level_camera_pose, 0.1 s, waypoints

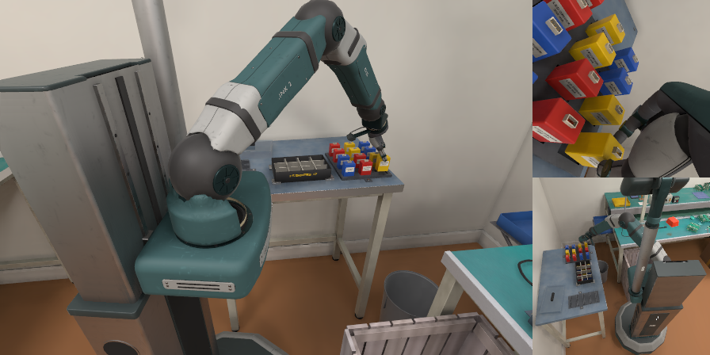R 400 424 882, 45 88 -14, 20 5 98, 12, tips 15 27 124, 15 65 126, 7 43 69. Base. Camera 497, -2 49 87, 100 3 0
R600606470545588486520505598012t500500500i500500500m500500500 B500500500

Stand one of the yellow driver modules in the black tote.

R600600470545588486520505598000t500506499i501494498m500500499
